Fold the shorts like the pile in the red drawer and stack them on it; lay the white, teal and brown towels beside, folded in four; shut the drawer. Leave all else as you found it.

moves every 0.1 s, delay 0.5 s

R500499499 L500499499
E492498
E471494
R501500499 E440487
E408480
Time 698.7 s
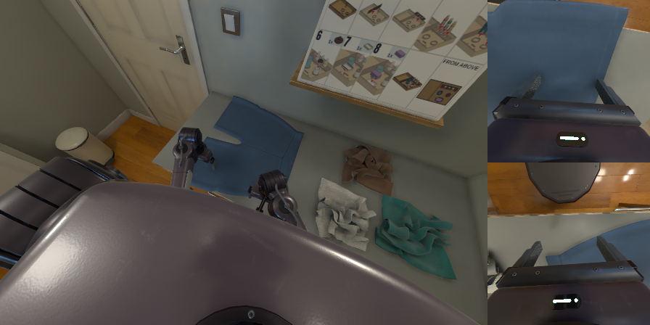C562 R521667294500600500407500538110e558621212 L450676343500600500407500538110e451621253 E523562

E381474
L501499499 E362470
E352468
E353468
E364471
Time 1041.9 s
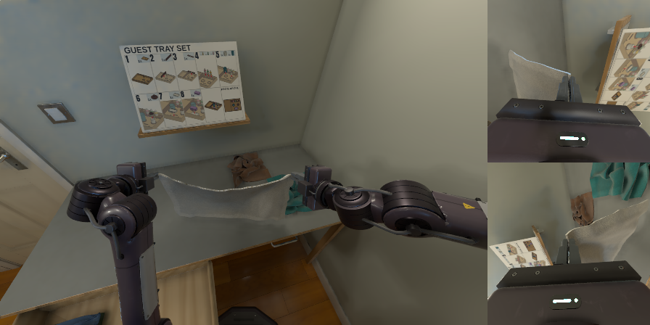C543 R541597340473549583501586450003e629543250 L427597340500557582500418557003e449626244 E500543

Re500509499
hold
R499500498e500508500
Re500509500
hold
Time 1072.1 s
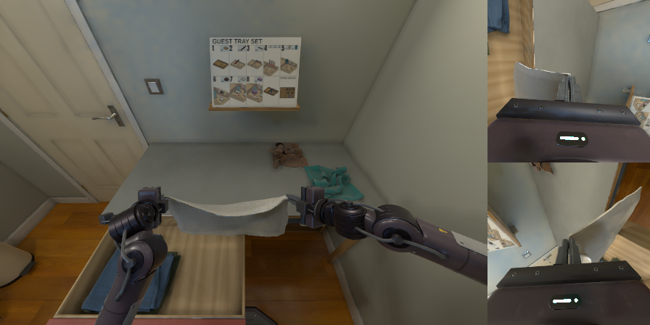C543 R539619334459559570500577436003e630565242 L426619333479563575500424565003e427623217 E500543

hold
hold
hold
hold
hold
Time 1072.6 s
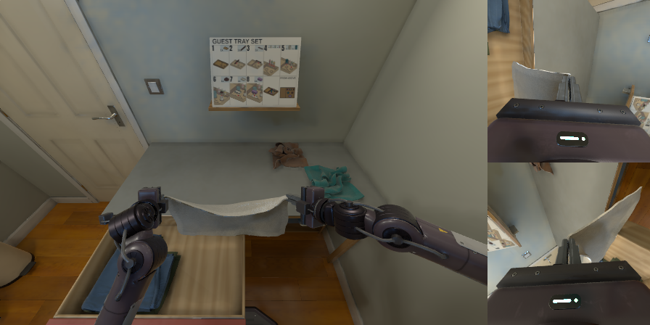C543 R539619334459559570500577436003e630565242 L426619333479563575500424564003e427623217 E500543

hold
hold
hold
hold
R499502507 L499503508500501499500
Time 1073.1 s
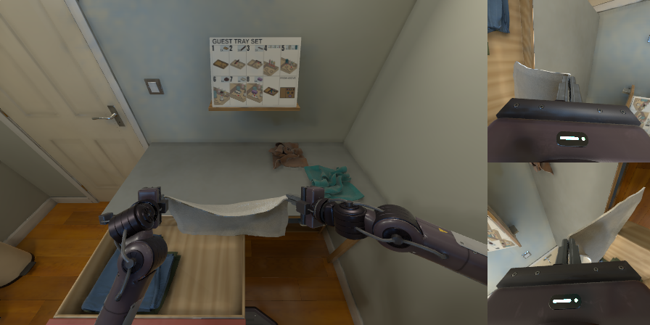C543 R539619334459559570500577436003e630565242 L426619333479563575500424565003e427623217 E500543

R500505516499499501500 L499506517499501498500
R501507520498498501500 L500507520498501498500
R500507520498498501500 L499507520499502498500
R499507518498498502500 L498507518499502498500
R500506517e494512512 L498506517499502498500
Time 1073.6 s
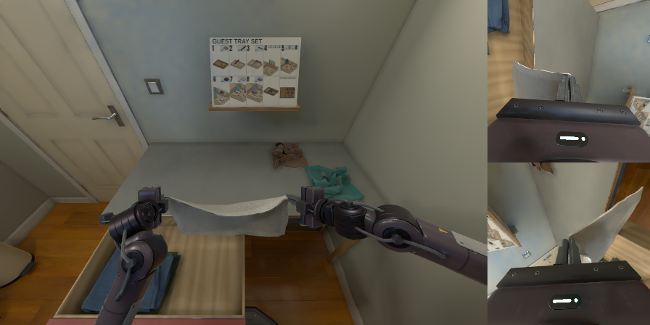C543 R539619335459559570500577436003e630565242 L426619334479563575500424564003e427623217 E500543

R500506518499499501500 L498506518499502498500
R499506518498498501500 L499507518499502498500e519499523
R499507518498498501500 L499507519498502499500e515498523
R500506519499499501500 L499507519498502498500e511498523
R500506519499499502500 L498506518e505498520
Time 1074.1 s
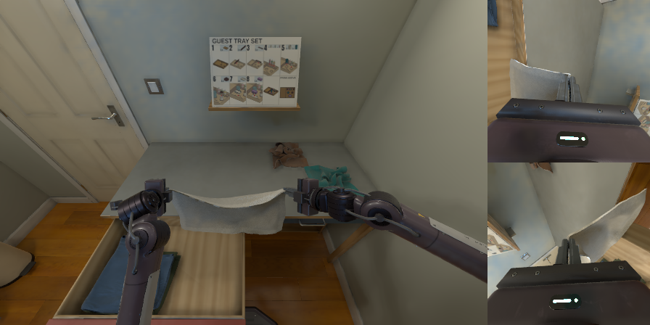C543 R539623346455559566500575433003e626574247 L426623345484566573499425567003e445626225 E500543

R499506517498499502500 L498506518499501498500e500499519
R499507516498499501500 L498507517499502498500e498499517
R499509515498498501500 L498509514498502498500e498498515
R500509514498499501500 L499509513498502498500e501497516
R500508513498499501500 L499509514498502498500e500497516
